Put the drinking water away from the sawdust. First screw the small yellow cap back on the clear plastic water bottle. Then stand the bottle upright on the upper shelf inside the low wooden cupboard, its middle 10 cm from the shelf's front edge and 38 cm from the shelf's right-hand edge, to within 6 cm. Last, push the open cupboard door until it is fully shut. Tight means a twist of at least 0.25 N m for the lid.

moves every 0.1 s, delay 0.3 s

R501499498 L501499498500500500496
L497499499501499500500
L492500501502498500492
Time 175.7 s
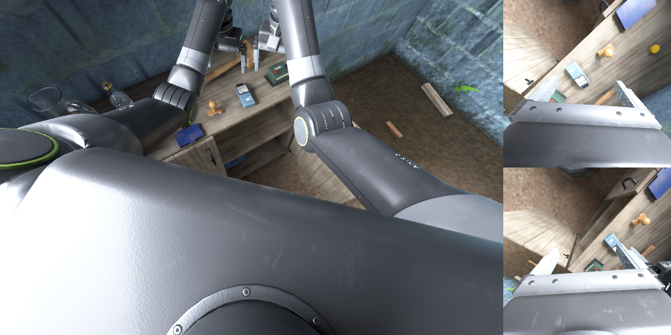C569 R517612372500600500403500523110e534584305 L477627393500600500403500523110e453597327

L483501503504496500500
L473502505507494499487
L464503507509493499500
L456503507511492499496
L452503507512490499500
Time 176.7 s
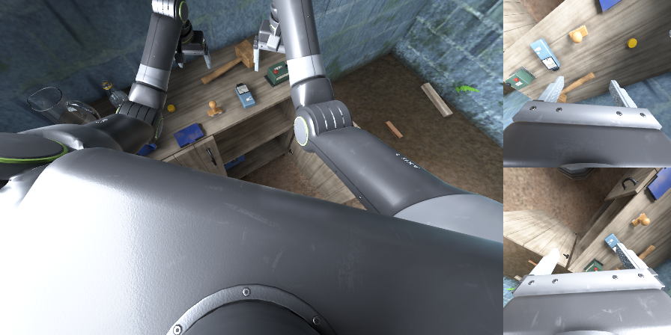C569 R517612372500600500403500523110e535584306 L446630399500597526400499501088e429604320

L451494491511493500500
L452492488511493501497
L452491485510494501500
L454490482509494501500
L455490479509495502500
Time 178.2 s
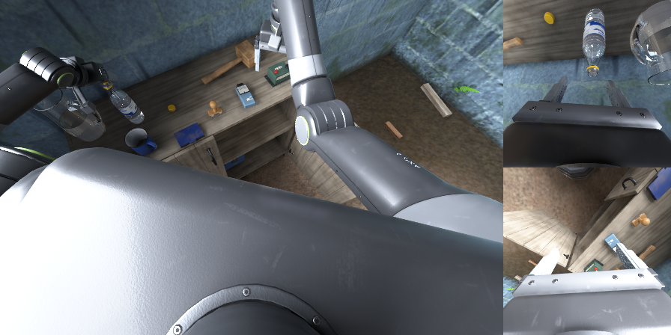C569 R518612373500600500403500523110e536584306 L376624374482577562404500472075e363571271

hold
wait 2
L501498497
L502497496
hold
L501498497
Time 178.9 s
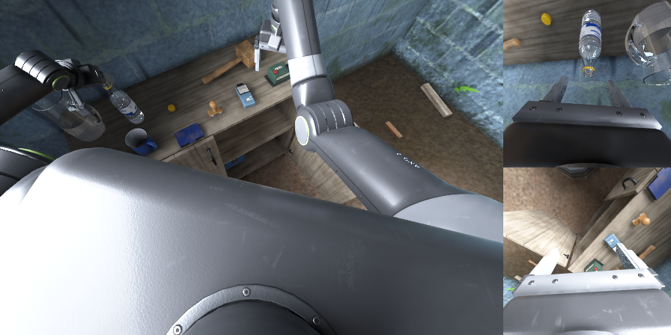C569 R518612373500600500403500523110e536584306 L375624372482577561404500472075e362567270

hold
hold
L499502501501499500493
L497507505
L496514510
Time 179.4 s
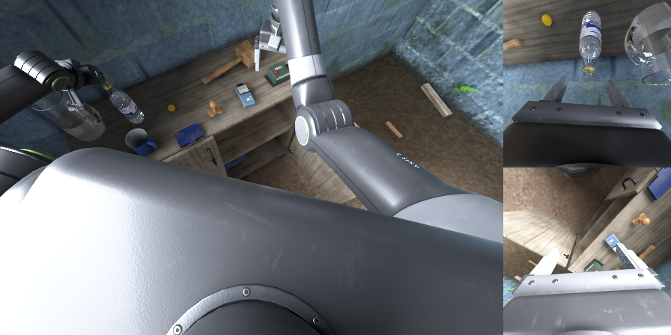C569 R518612373500600500403500523110e536584306 L375624372482577561404500472075e361566270

L495519513
L494522516500500500493
L494523517
L496520515500500501493
L498515511
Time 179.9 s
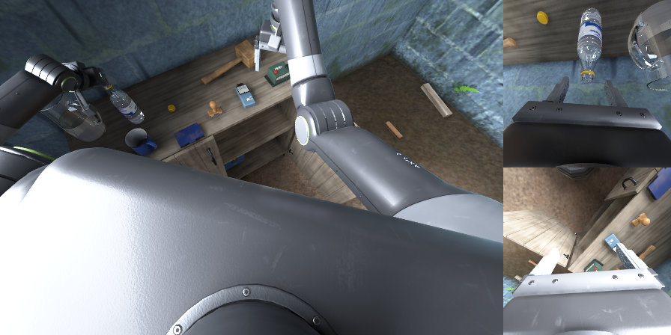C569 R518612373500600500403500523110e536584306 L373630376482577562404500471068e365577272

L499510507500500500493
L499506504
L499502501501500500497
hold
hold
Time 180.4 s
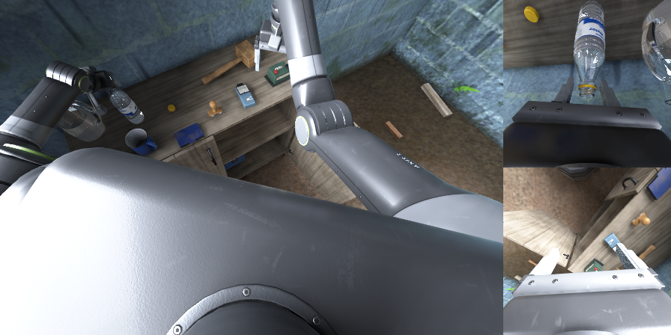C569 R518612372500600500403500523110e536584306 L370641385482577561404500472048e374591278

L501498498500500500493
hold
L501498498500500500493
hold
L501499499500500500493
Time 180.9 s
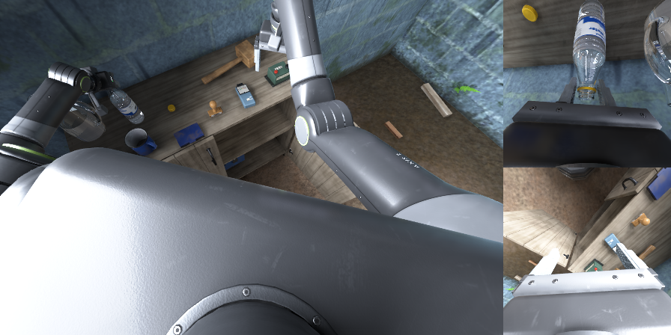C569 R518612372500600500403500523110e536584306 L370641385482577562404500472038e374591278

hold
L500499498500500500493
hold
L500500498500500501493
L501500498500499501504
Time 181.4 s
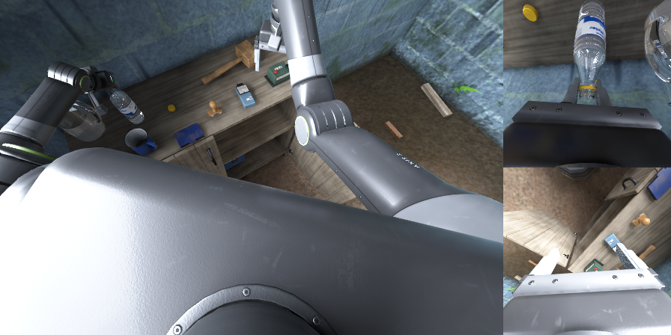C569 R518612373500600500403500523110e536584306 L370641385482577562404500472028e374591278

hold
hold
hold
hold
hold
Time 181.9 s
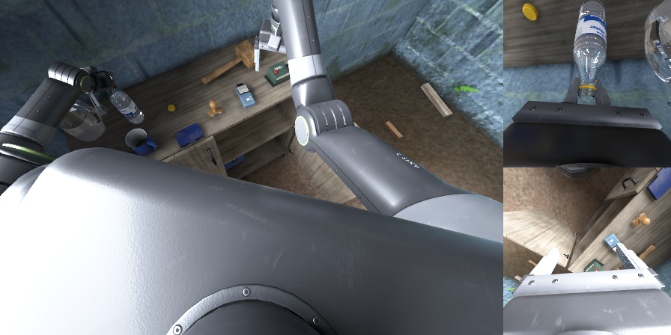C569 R518612373500600500403500523110e536584306 L370641385482576562404500471027e374591278

R506503501504497502500 L500496498
R512507505507495505500 L500491498
R515510506509494506500 L503482500500501501500
R516510505510493506500 L509474502500502500500
R516510505511493505500 L517471505500504500500
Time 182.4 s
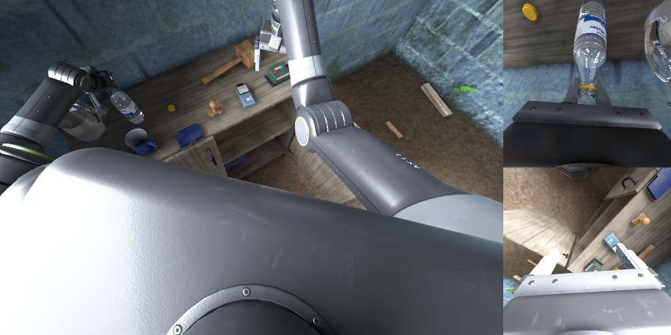C569 R519613373499600502402498521110e536586305 L370641385482576562404500471027e374591278

R514510505511493505500 L526473509501506500500
R514511505511493505500 L536478515501508500500
R513512505512493505500 L544483519500510500500
R512512504512493505500 L549485520500511500500
R511511503512494504500 L550485520501511500500
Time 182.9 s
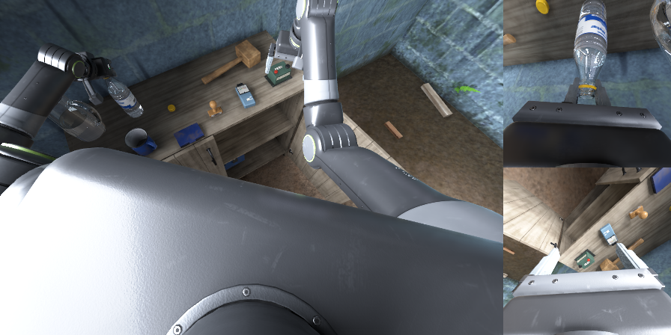C569 R526619377487597520401485507110e543596300 L376630388485577562403500477027e372586281

R510510501513494504500 L551485519501511499500
R510510500513494504500 L551485517501512499500
R509510500513494503500 L551486516501512500500
R508510500513494503500 L552486515500511500500
R509510499513494503500 L553487514500511500500
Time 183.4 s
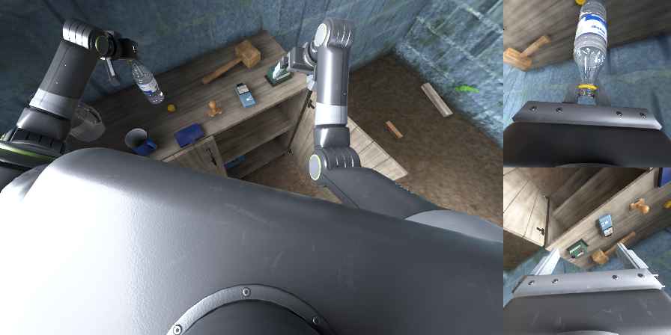C569 R532626380475589538403477490110e548607291 L402622400498577564400500497027e384595294

R509510499513494503500 L553487513500512499500
R507510498513494503500 L553489510500512499500
R507509497513494502500 L554489508501511500500
R506509497513494502500 L554492505500511500500
R506509496513495503500 L555493502500511500500
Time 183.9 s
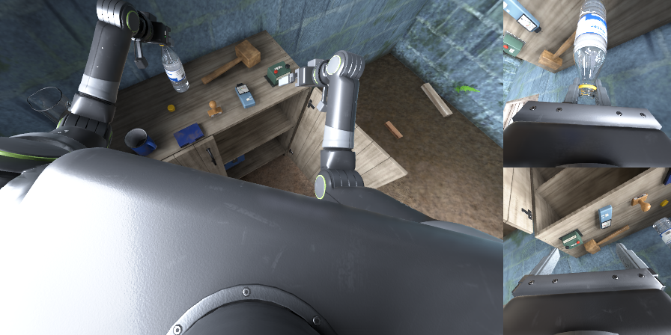C569 R536632381464575555407476473110e553615281 L430616409512577563402500519027e403601309

R506509496514495503500 L555496500500511500500
R506509496514495502500 L555499497500511499500
R507509495514495502500 L555502493500511499500
R506508494514495502500 L554504490500511500500
R506507494514496501500 L554506487500511500500
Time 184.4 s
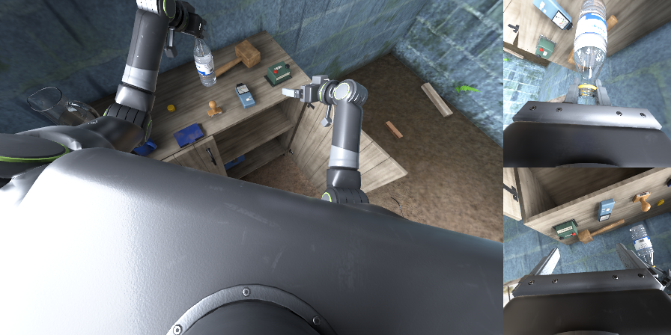C569 R539637380454558567412480457110e557622271 L460613413525577559408500540026e424604319

R505507494514496502500 L553507486500511500500
R505507494513496502500 L553509485500510500500
R505507494512497501500 L552510484500510499500
R503505494511497501500 L551510482500510499500
R503504494509498501500 L550510481500510500500
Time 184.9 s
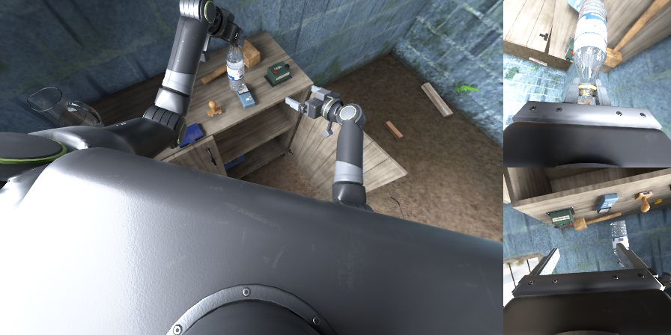C569 R542643378445535576417491445110e562626262 L492618409538577552420500560026e449608318

R502502496506499500500 L550510480500510500500
R501501497504499500500 L548510481500510500500
L542509483500508500500
L535507485500507499500
L524505488500505500500
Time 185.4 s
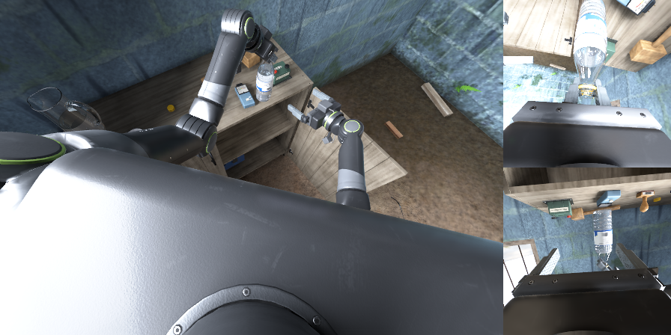C569 R544646376442522579419499441110e564626260 L520625400547576544432500574026e468609313

L515502492500503500500
L507500495
hold
hold
hold
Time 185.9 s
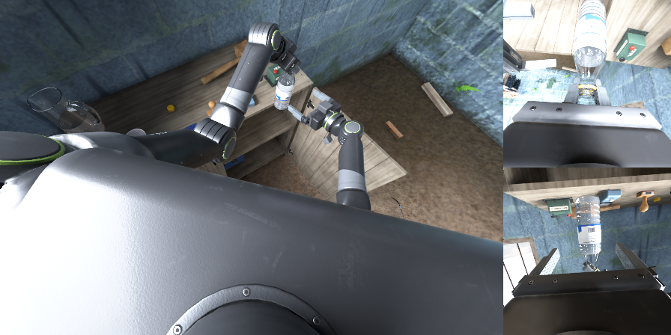C569 R544646376442521579420500440110e564626260 L535629395551576539440500580026e475608310

hold
R499498498 L498498499
R499498497 L497498499
L497498499
hold
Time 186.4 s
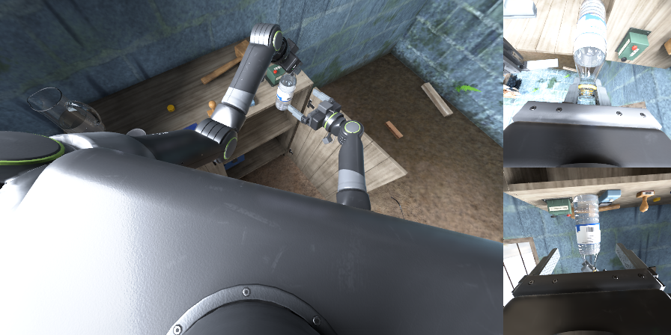C569 R544646376442521578420500440110e564626260 L536629394552576539440500580026e476608310

R499498499
hold
R497498501
R494499505
R489499511
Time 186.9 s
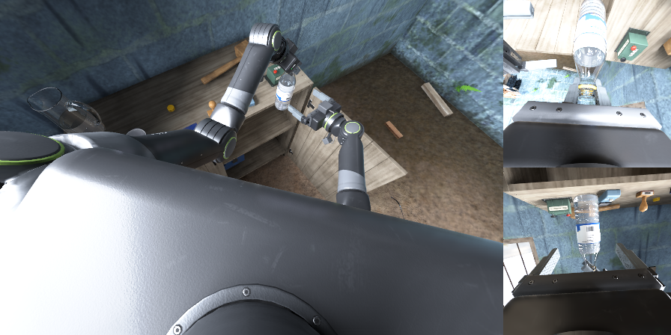C569 R544646376442521578420500440110e564626260 L535629395552576539440500580026e475608310

R484499518
R479499525500500500493
R476499529
R476498529
R479498524
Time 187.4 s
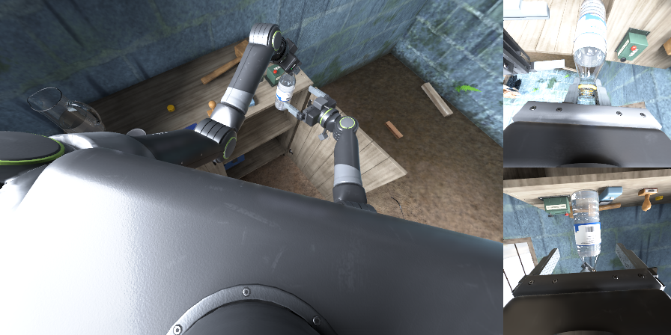C569 R539646381442521578420500440110e562624265 L535629395552576539440500580026e475608310

R485499517500500499493
R491498510
R495498504500500500493
hold
hold
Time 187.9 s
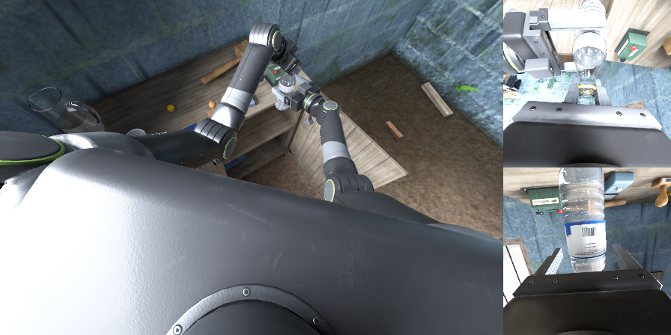C569 R528646395441521578420500440096e557616280 L535629395552576539440500580026e475608310

R500498498500500500493
hold
R500498498500500500493
hold
R500497498500500500493
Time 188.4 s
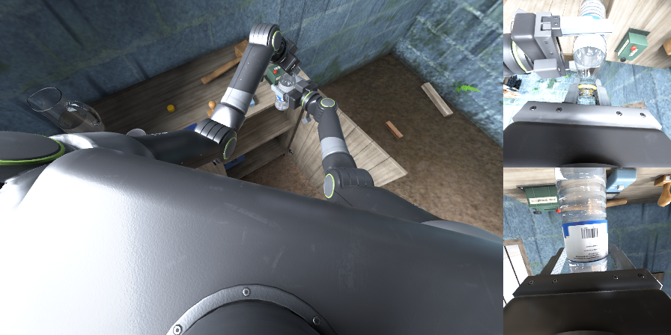C569 R527646397441521578420500440082e557615283 L535629395552576539440500580026e475608310

hold
R499498498500500499493
hold
R499498498500500500493
hold
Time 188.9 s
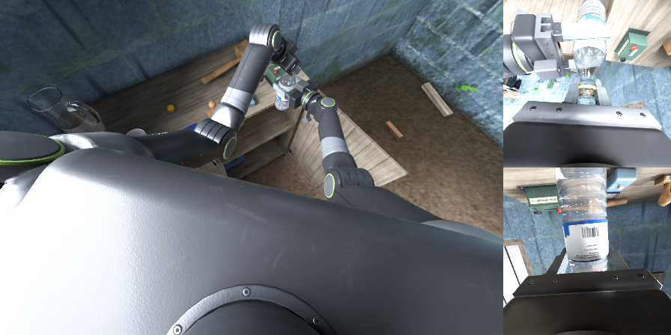C569 R527646397441521578420500440063e557614283 L535629395552576539440500580026e475608310

hold
hold
R500498498500500500493
R500498498500500500504
R500498498500501500504 L500499498500500500524
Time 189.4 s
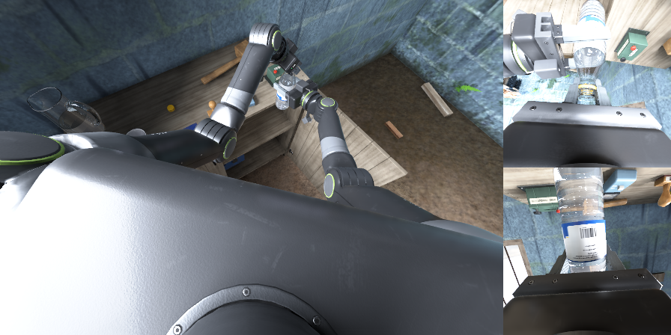C569 R527646397441521578420500440060e557614283 L535629395552576539440500580026e475608310

hold
hold
hold
hold
hold
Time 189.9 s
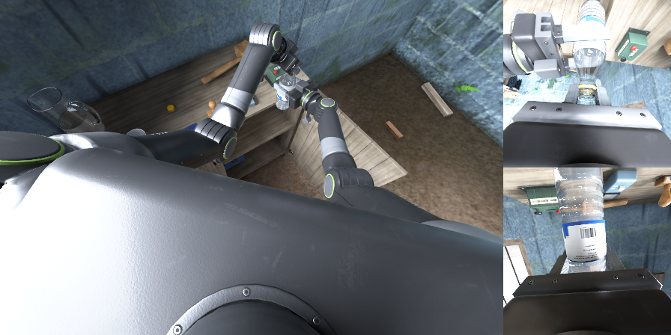C569 R527646397442521578420500440060e557615283 L535629395552576539440500580026e475608310

L498497497
L495494496
L491490494
L486485491499500500500
L479486490498499501500
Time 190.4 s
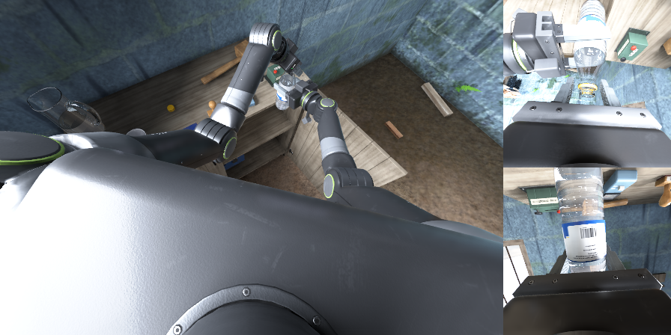C569 R527646397442521579419500441060e557615283 L535629394552576539440500580050e475608310

L471491491497496502500
L465500494494494502500
L460513499492491502500
L458522505491489503500
L458526508490488504500
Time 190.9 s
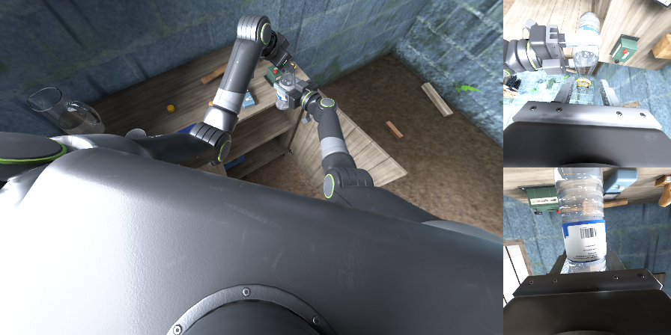C569 R527646397442521579419500441060e557615283 L526623391549578538438501578050e471611309

L461526511490486503503
L463526512490485503500
L464524512491485503505
L464521511492484502500
L464519510492484502500
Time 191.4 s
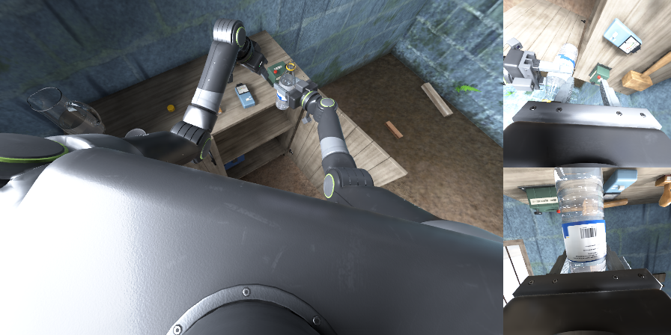C569 R527646397442521579419500441060e557615283 L504635394538587533422510562050e457612311

L463518509492484502500
L463516508492484501504
L461514506493483501500
L460511505494483502500
R500497497 L460510502494483502500
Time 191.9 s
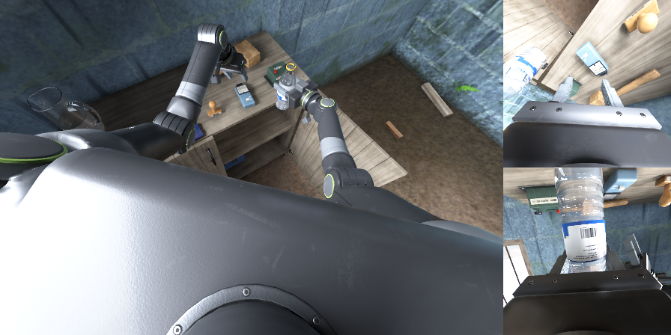C569 R527646397442521579419500441060e557615283 L483647401525593527407515534055e447609316

L460509501494483501504
L459509500494483501500
L458508499494483501500
L458508497494483502500
L458508495494483502500
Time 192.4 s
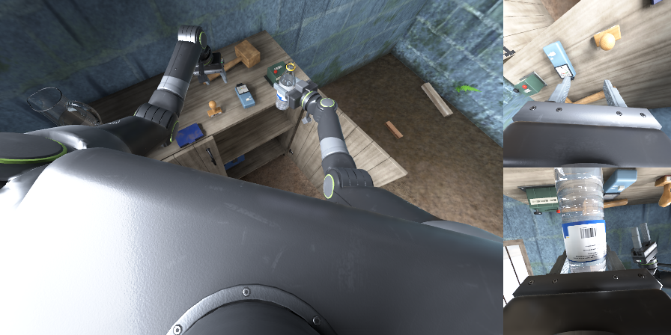C569 R527646397442521579419500441060e557615282 L461655403515597521401516500063e437606320

L459508493494483501500
L459508491494483502503
L459507489494483502500
L459507488495483502500
L460507487495483502500
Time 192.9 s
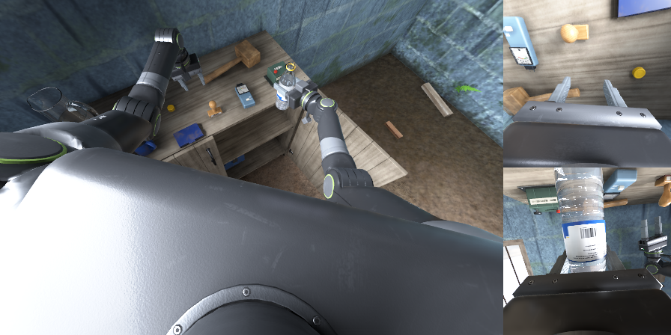C569 R527646397442521579419500441060e557615282 L438660402508599513407512466063e427602321

L463506487495484502500
L468504488496486502500
L476503489497489502500
L484502491498492501500
L491500494499495501500
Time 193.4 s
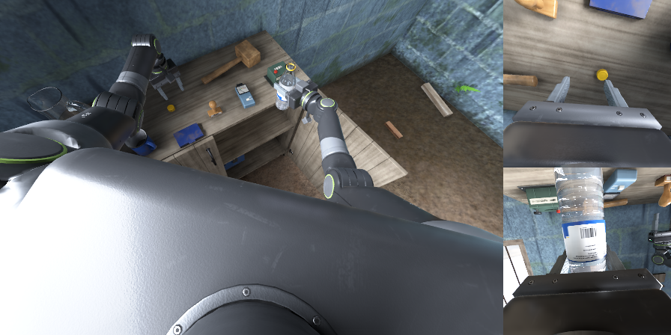C569 R527646397442521579419500441060e557615282 L415665397502600503422504437066e418598321

hold
hold
L501498498
hold
hold
